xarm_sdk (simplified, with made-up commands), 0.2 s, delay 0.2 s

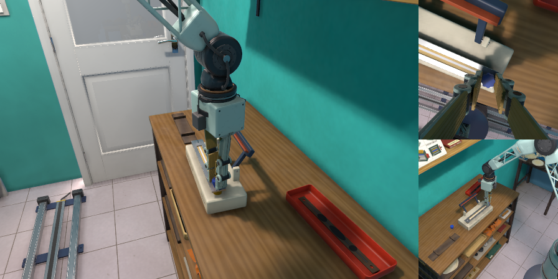R 748 23 106, 0 0 -100, 22 -97 0, 27. Camera 540 -580 613, 25 82 -52, 95 -31 -2
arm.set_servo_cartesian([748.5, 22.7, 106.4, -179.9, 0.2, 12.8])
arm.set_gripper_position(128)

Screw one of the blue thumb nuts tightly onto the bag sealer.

arm.set_gripper_position(183)
